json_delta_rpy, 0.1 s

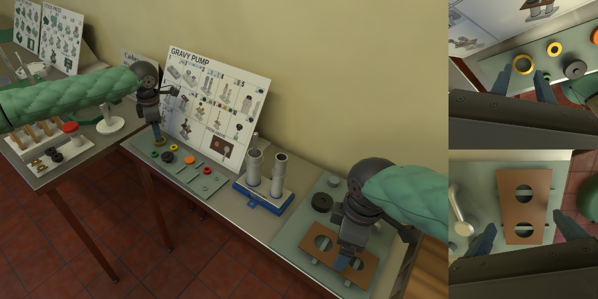R 651 -563 63, 0 0 -100, -95 31 0, 102. L 986 -6 58, 0 0 -100, -91 -42 0, 40. Base. Camera 310 -368 637, 72 14 -68, 16 -99 -3

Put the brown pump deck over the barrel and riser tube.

{"right": {"position": {"x": -0.6, "y": -1.9, "z": -1.4}, "rotation": {"roll": 0.1, "pitch": 0.0, "yaw": 10.5}}, "left": {"position": {"x": -0.1, "y": -0.3, "z": 0.1}}}
